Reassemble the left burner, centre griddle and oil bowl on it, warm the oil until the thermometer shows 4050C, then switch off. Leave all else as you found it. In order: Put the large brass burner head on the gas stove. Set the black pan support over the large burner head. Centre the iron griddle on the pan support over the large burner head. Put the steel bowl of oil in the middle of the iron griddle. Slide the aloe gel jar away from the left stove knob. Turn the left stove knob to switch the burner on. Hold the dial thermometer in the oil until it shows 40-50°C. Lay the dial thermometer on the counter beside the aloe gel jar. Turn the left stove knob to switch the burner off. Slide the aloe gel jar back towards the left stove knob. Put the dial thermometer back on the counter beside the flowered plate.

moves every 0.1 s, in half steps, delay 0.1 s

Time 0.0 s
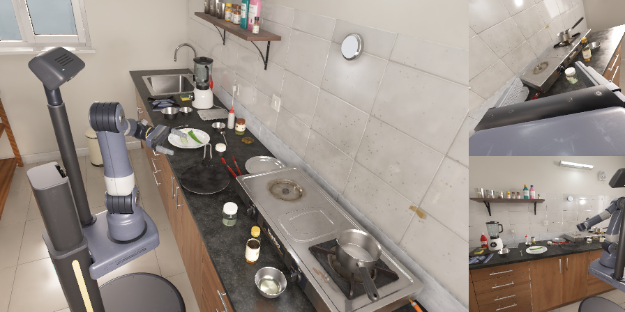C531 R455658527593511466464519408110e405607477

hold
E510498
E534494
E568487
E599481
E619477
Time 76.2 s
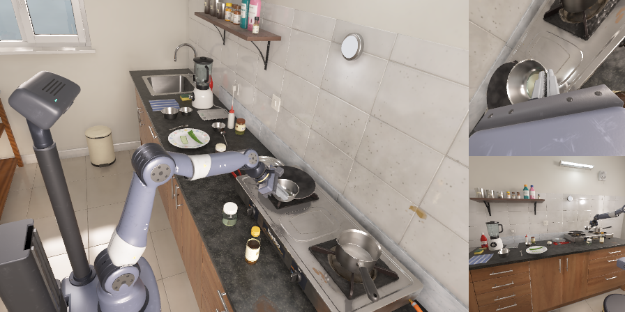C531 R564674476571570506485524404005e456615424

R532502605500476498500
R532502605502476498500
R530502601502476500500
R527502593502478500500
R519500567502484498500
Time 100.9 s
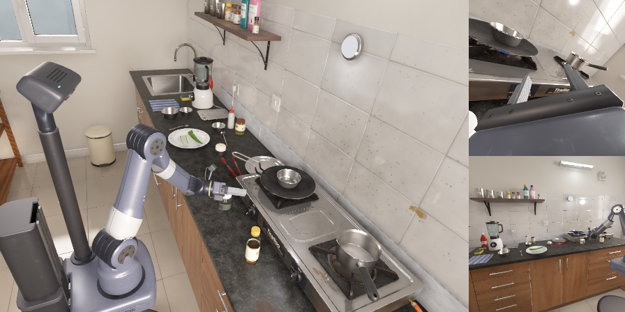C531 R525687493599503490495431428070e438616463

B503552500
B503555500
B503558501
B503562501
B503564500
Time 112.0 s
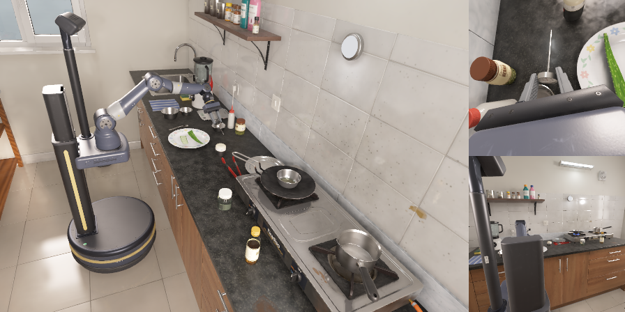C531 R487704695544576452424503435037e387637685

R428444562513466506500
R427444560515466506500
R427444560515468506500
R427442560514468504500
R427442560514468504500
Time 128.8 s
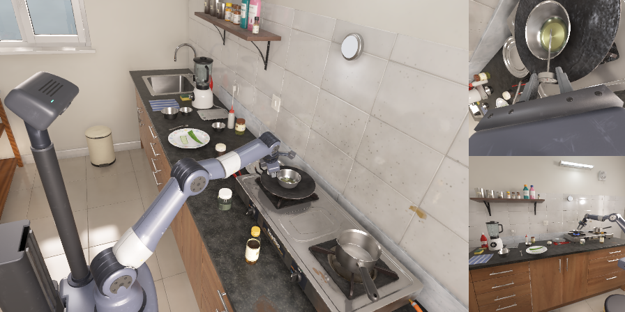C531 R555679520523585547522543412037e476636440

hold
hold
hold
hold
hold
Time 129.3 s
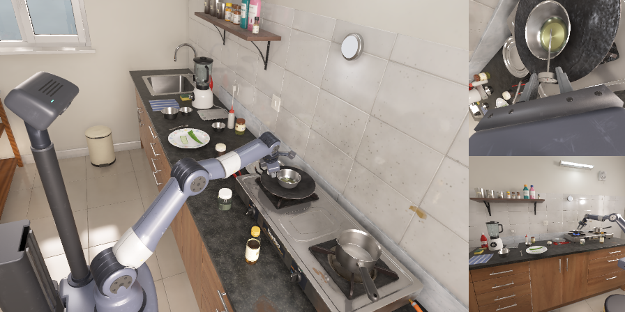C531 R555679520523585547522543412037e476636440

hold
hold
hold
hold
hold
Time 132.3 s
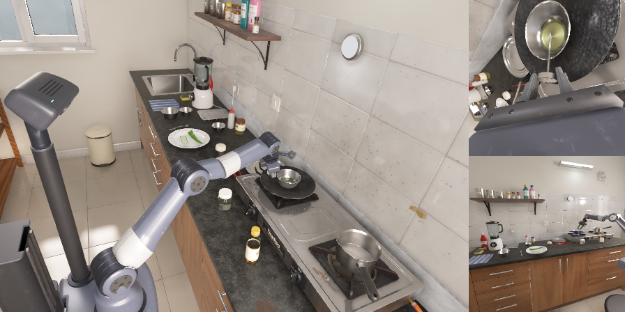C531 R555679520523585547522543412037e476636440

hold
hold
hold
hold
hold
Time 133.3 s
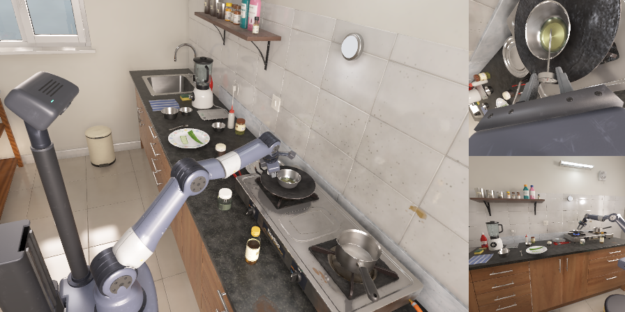C531 R555679520523585547522543412037e476636440

hold
hold
hold
hold
hold
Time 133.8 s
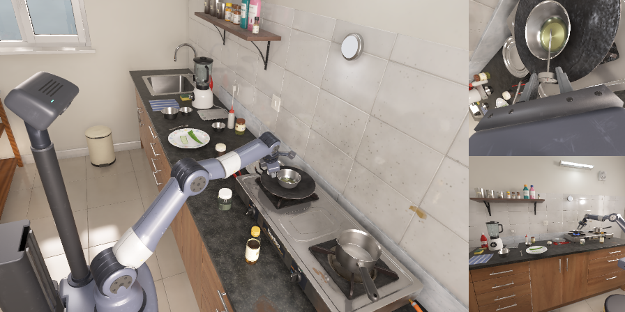C531 R555679520523585547522543412037e476636440

hold
hold
hold
hold
hold
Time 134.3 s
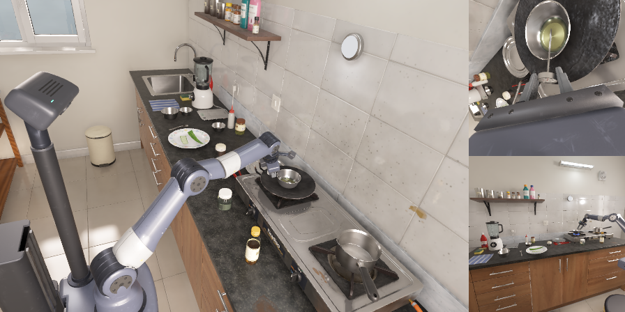C531 R555679520523585547522543412037e476636440

hold
hold
hold
hold
hold
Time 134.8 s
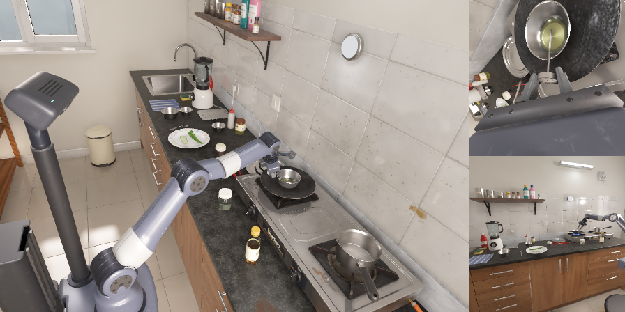C531 R555679520523585547522543412037e476636440

hold
hold
hold
hold
hold
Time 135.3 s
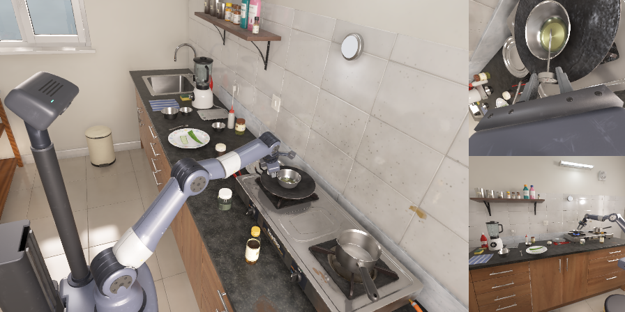C531 R555679520523585547522543412037e476636440

hold
hold
hold
hold
hold
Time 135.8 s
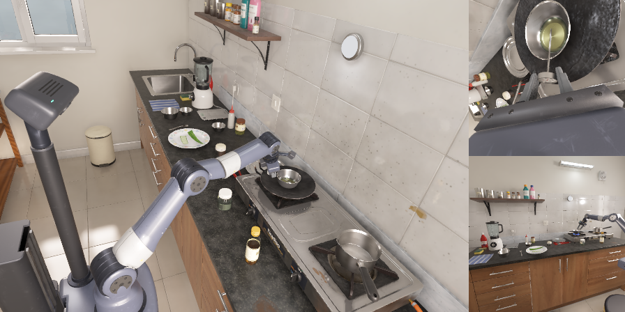C531 R555679520523585547522543412037e476636440

hold
hold
hold
hold
hold
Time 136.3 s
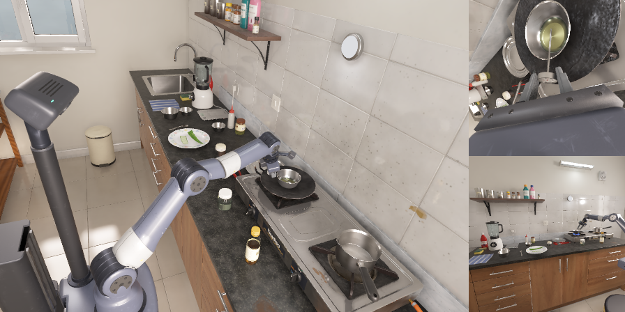C531 R555679520523585547522543412037e476636440

hold
hold
hold
hold
hold
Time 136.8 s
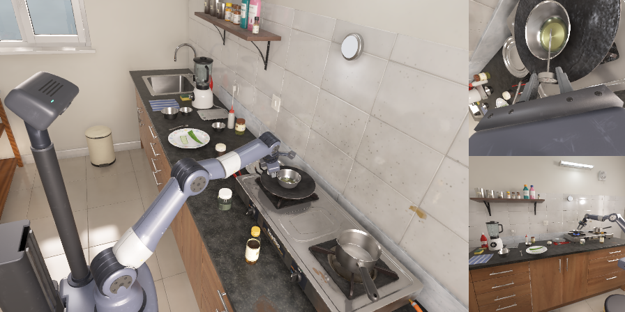C531 R555679520523585547522543412037e476636440

hold
hold
hold
hold
hold
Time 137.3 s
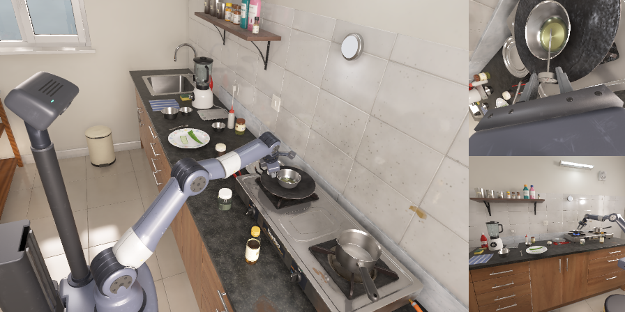C531 R555679520523585547522543412037e476636440

hold
hold
hold
hold
hold
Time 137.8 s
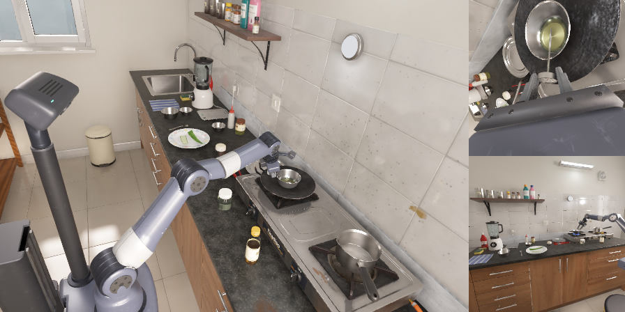C531 R555679520523585547522543412037e476636440

hold
hold
hold
hold
hold
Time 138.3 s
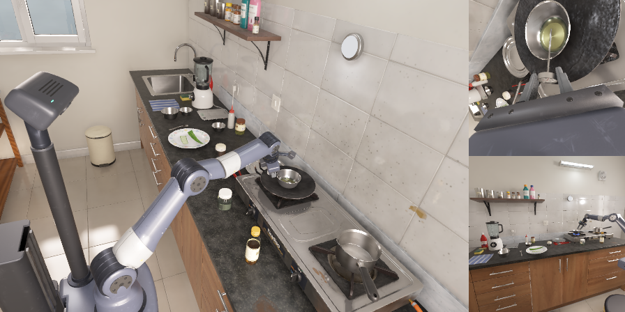C531 R555679520523585547522543412037e476636440

hold
hold
hold
hold
hold
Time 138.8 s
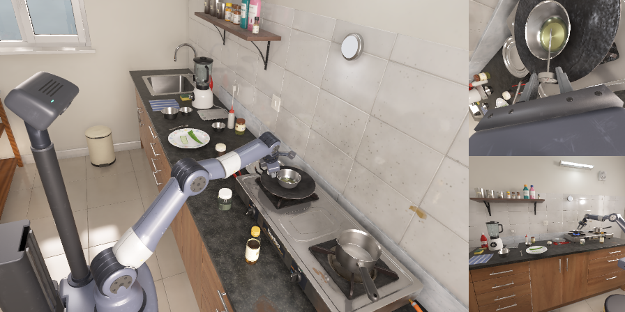C531 R555679520523585547522543412037e476636440

hold
hold
hold
hold
hold
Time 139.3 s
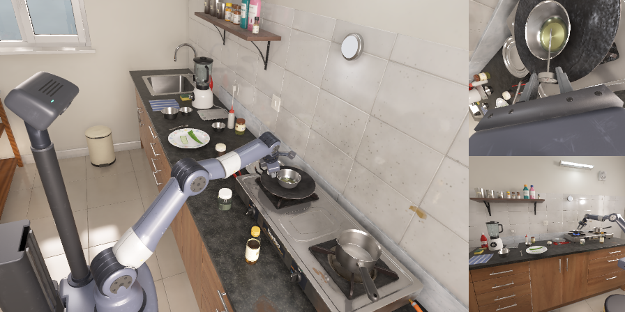C531 R555679520523585547522543412037e476636440

hold
hold
hold
hold
hold
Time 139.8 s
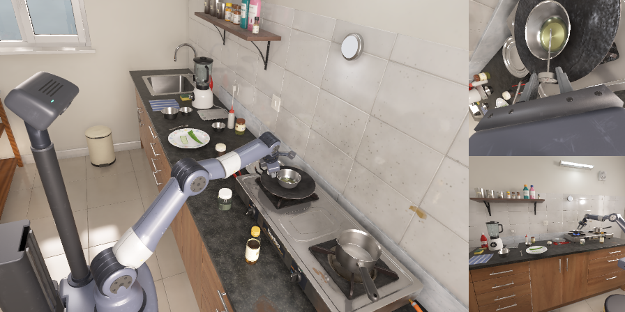C531 R555679520523585547522543412037e476636440

hold
hold
hold
hold
hold
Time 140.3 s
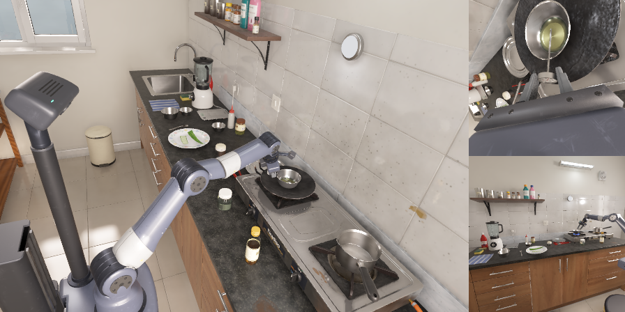C531 R555679520523585547522543412037e476636440

hold
hold
hold
hold
hold
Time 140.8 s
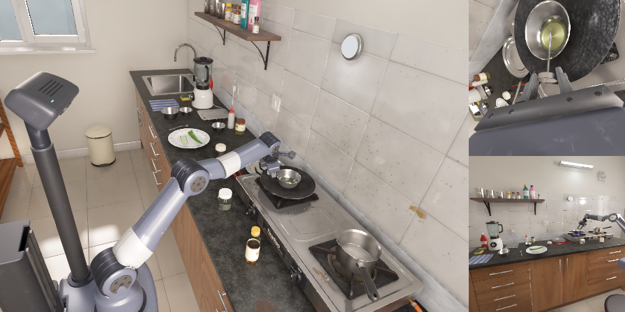C531 R555679520523585547522543412037e476636440

hold
hold
hold
hold
hold
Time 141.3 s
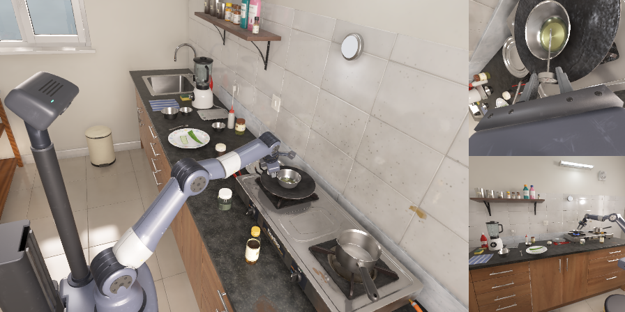C531 R555679520523585547522543412037e476636440

hold
hold
hold
hold
hold
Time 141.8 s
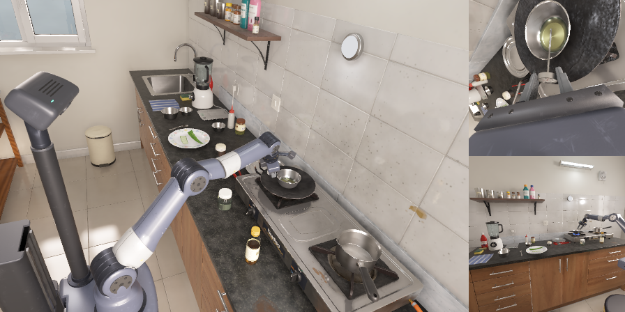C531 R555679520523585547522543412037e476636440

hold
hold
hold
hold
hold
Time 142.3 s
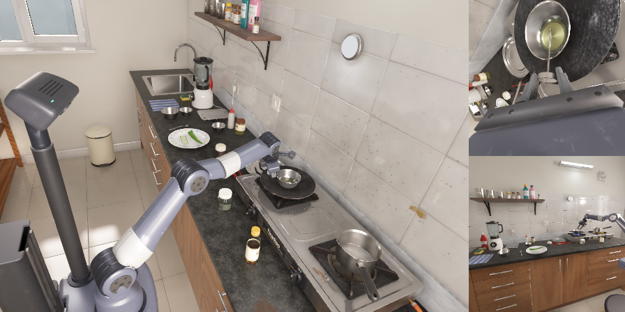C531 R555679520523585547522543412037e476636440

hold
hold
hold
hold
hold
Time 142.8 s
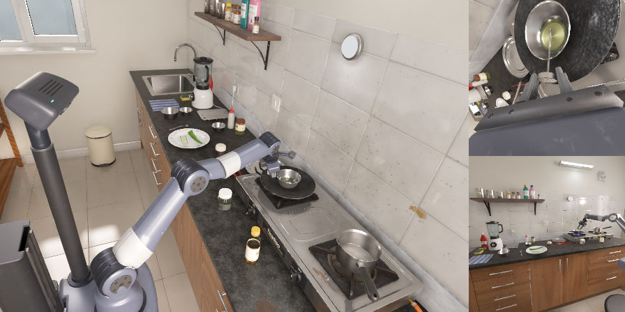C531 R555679520523585547522543412037e476636440

hold
hold
hold
hold
hold
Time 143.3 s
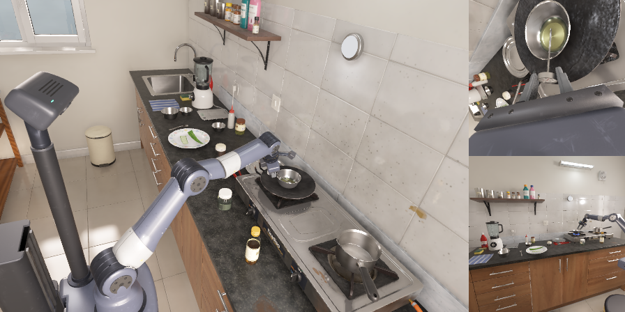C531 R555679520523585547522543412037e476636440

hold
hold
hold
hold
hold
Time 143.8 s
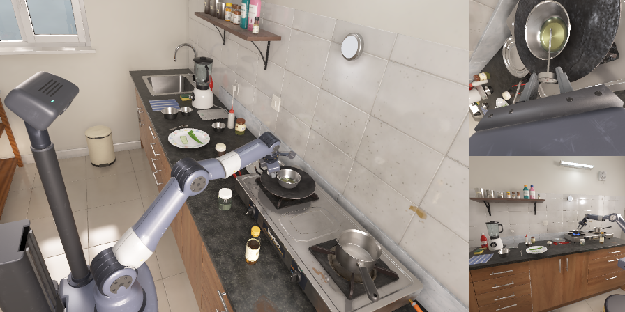C531 R555679520523585547522543412037e476636440

hold
hold
hold
R498498498
hold
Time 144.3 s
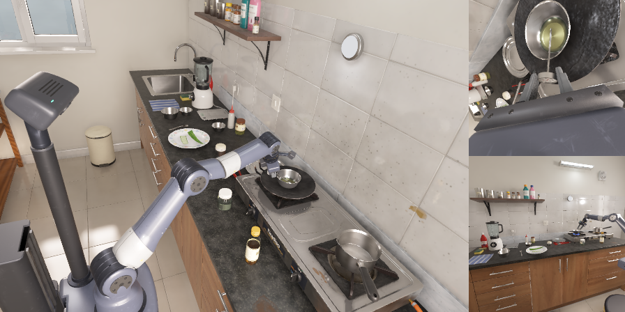C531 R555679520523585547522543412037e476636440

hold
hold
hold
hold
hold
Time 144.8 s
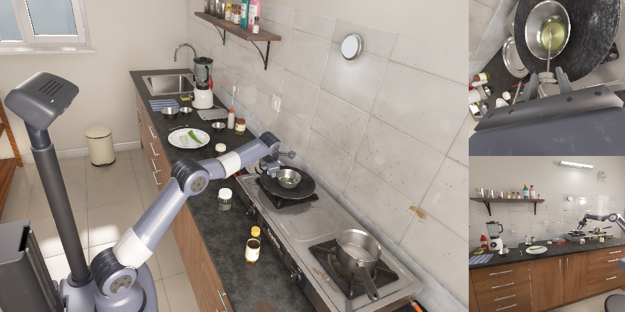C531 R555679520523585547522543412037e476636440

hold
hold
hold
hold
hold
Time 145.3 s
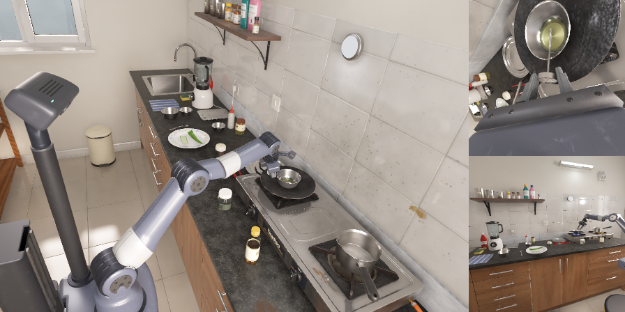C531 R555679520523585547522543412037e476636440

hold
hold
hold
hold
hold
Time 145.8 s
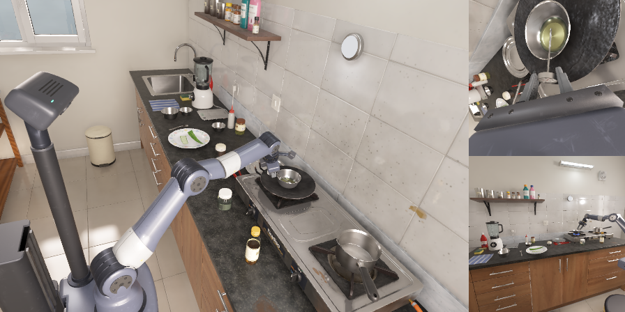C531 R555679520523585547522543412037e476636440

hold
hold
hold
hold
hold
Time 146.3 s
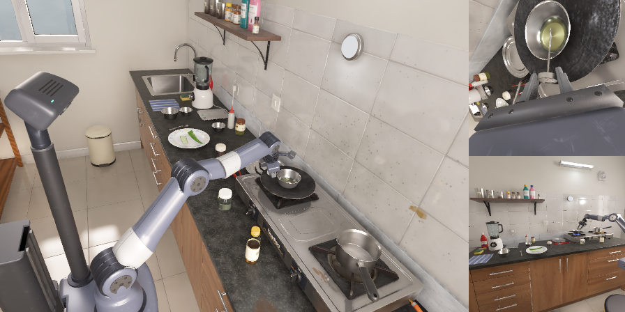C531 R555679520523585547522543412037e476636440

hold
hold
hold
hold
hold
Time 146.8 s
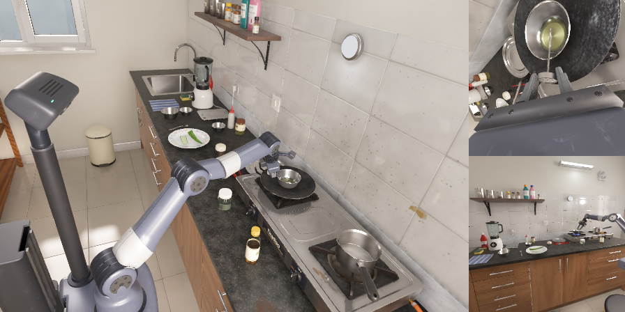C531 R555679520523585547522543412037e476636440

hold
hold
hold
hold
hold
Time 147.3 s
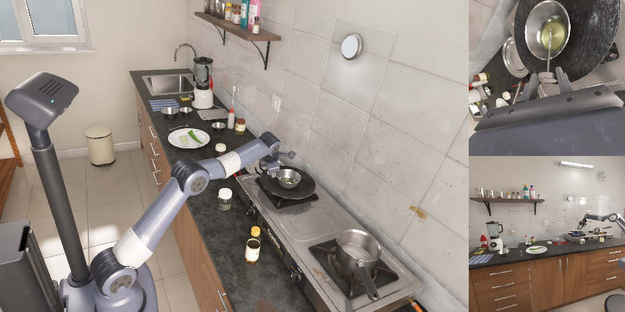C531 R555679520523585547522543412037e476636440

hold
hold
hold
hold
hold
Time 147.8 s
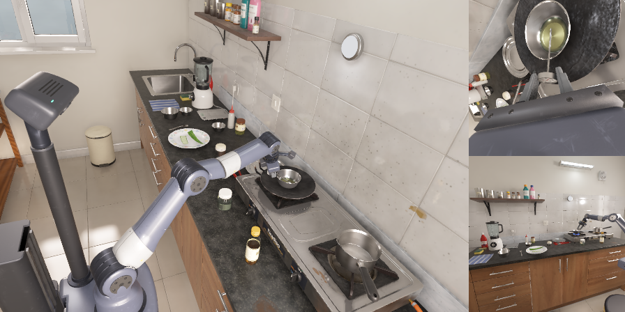C531 R555679520523585547522543412037e476636440

hold
hold
hold
hold
hold
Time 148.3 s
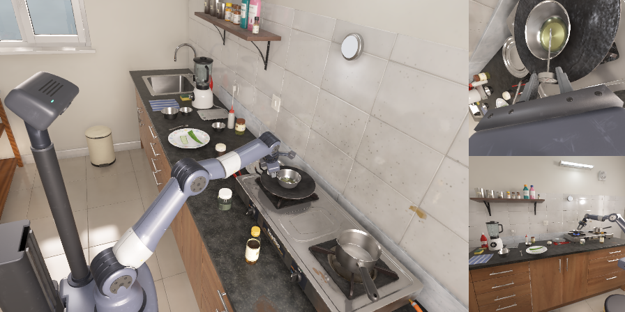C531 R555679520523585547522543412037e476636440

hold
hold
hold
hold
hold
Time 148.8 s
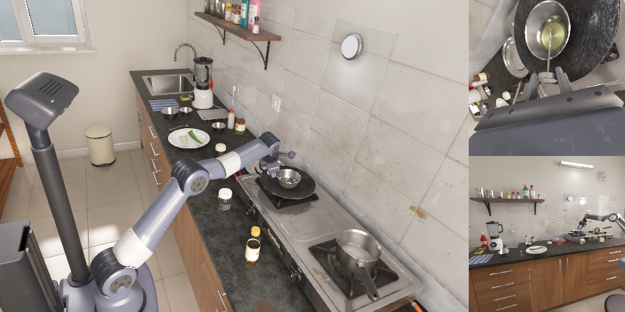C531 R555679520523585547522543412037e476636440

hold
hold
hold
hold
hold
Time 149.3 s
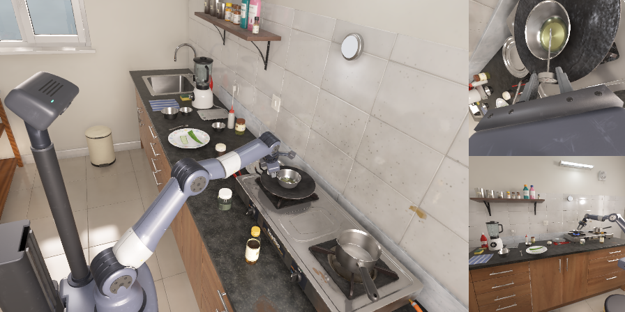C531 R555679520523585547522543412037e476636440

hold
hold
hold
hold
hold
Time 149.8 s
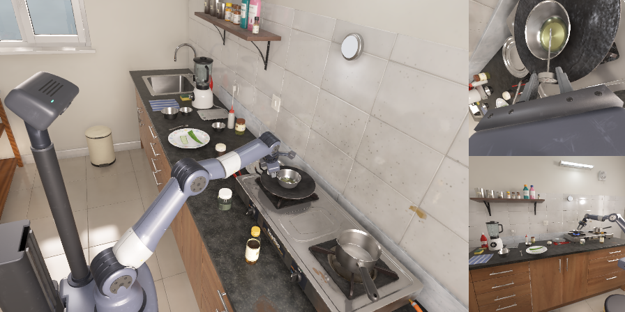C531 R555679520523585547522543412037e476636440

hold
hold
hold
hold
hold
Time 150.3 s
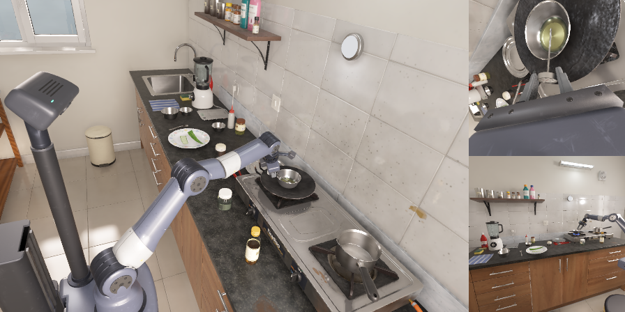C531 R555679520523585547522543412037e476636440

hold
hold
hold
hold
hold
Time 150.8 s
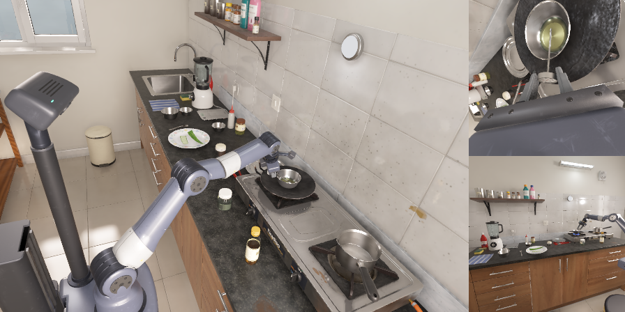C531 R555679520523585547522543412037e476636440

hold
hold
hold
hold
hold
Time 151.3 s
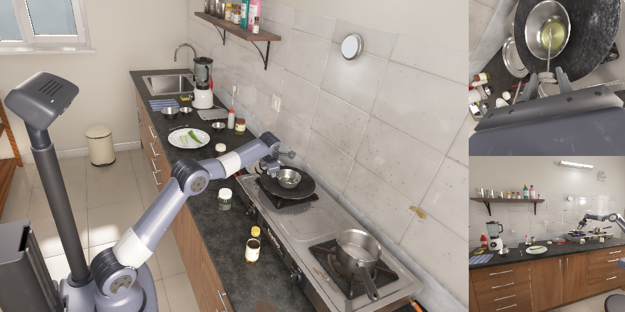C531 R555679520523585547522543412037e476636440

hold
hold
hold
hold
hold
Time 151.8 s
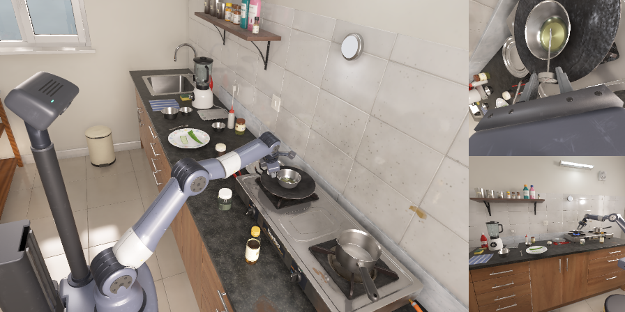C531 R555679520523585547522543412037e476636440

hold
hold
hold
hold
hold
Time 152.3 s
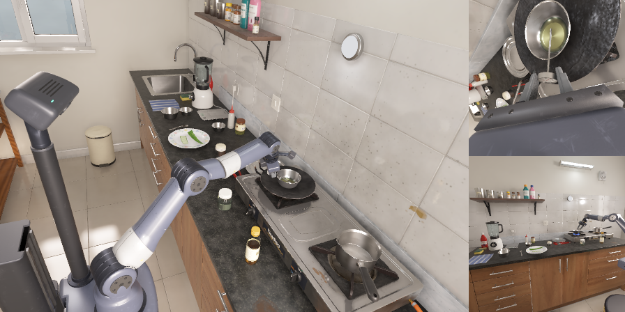C531 R555679520523585547522543412037e476636440

hold
hold
hold
hold
hold
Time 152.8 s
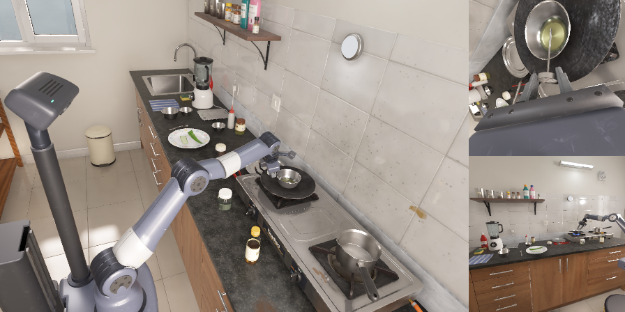C531 R555679520523585547522543412037e476636440

hold
hold
hold
hold
hold
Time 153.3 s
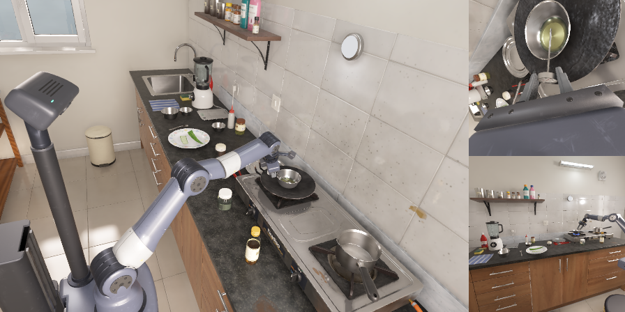C531 R555679520523585547522543412037e476636440

hold
hold
hold
hold
hold
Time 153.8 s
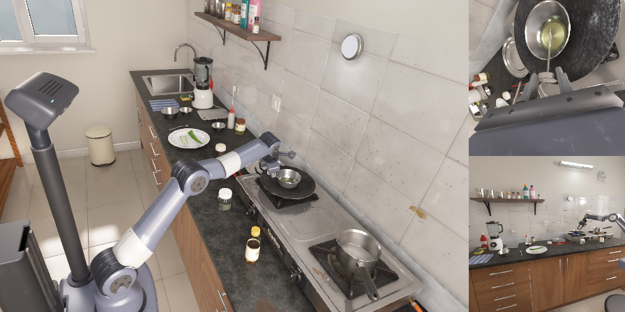C531 R555679520523585547522543412037e476636440

hold
hold
hold
hold
hold
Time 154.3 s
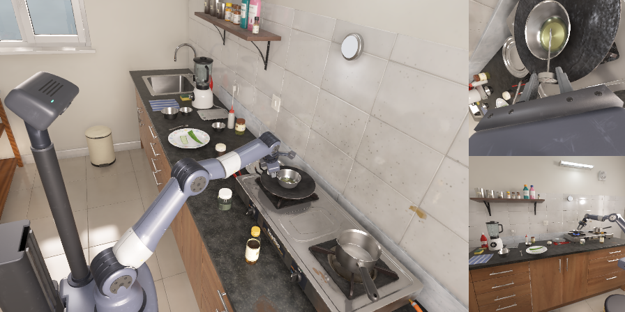C531 R555679520523585547522543412037e476636440

hold
hold
hold
hold
hold
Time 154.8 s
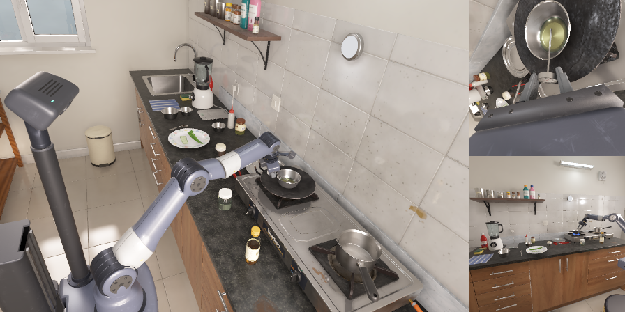C531 R555679520523585547522543412037e476636440

hold
hold
hold
hold
hold
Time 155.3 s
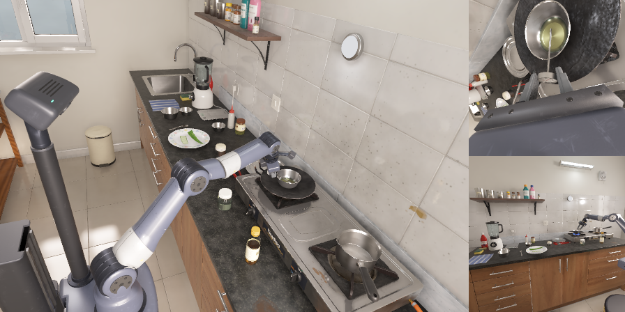C531 R555679520523585547522543412037e476636440

hold
hold
hold
hold
hold
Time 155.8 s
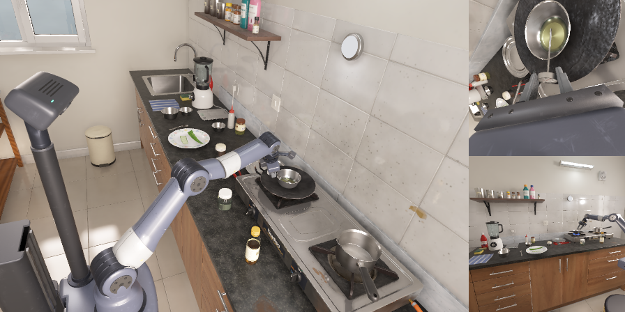C531 R555679520523585547522543412037e476636440

hold
hold
hold
hold
hold
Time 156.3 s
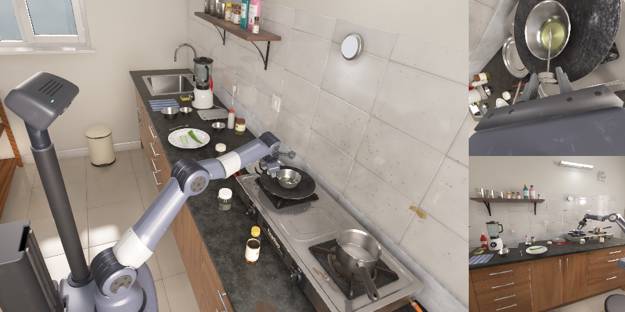C531 R555679520523585547522543412037e476636440

hold
hold
hold
hold
hold
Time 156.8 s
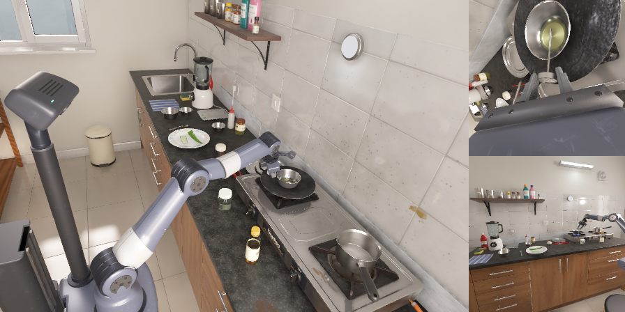C531 R555679520523585547522543412037e476636440

hold
hold
hold
hold
hold
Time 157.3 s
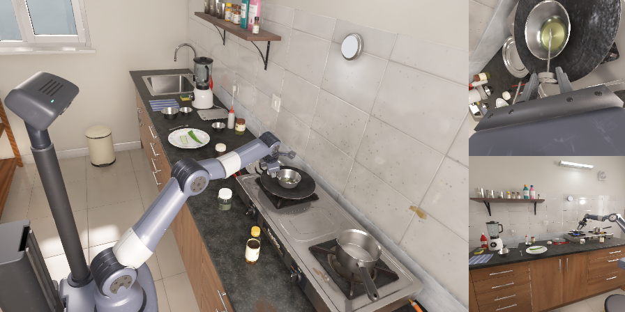C531 R555679520523585547522543412037e476636440

hold
hold
hold
hold
hold
